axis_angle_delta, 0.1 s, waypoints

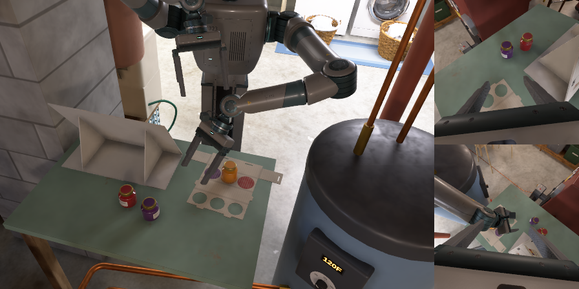R 525 -63 374, 47 18 -87, 37 -93 0, 128. L 626 -88 109, 40 -44 -81, -73 -68 1, 96. Base. Camera 1425 -9 951, -75 -1 -67, -4 100 3

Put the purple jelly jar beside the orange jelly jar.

right position: 0.0 0.0 0.0
left position: 5.2 -6.2 -0.5; rotation: -0.22 -0.21 -0.95 8.3
base: 0.1 0.1 0.0
